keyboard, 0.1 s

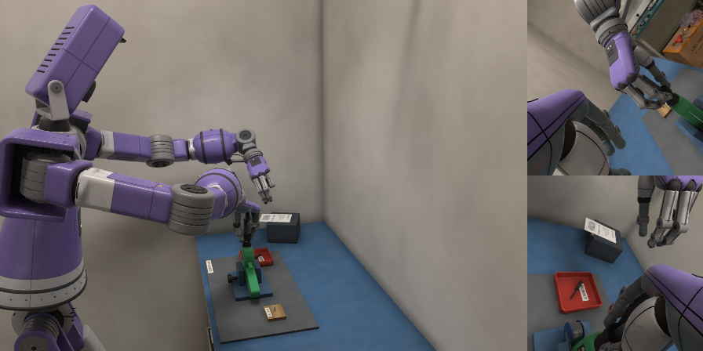R -79 601 1353, 0 100 0, 55 0 84, 18, tips 15 29 124, 24 60 124, 6 65 125, -10 41 59. L -13 535 1488, 35 90 -24, -8 28 96, 23, tips 15 -28 124, 23 -66 126, 7 -66 125, -10 -40 66. Base. Camera 771, -1 29 96, 100 4 0

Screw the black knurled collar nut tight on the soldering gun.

R> e7 x15 thumb 0 -2 1 index 0 1 0 middle 0 2 1 ring 0 0 -1 L> x1
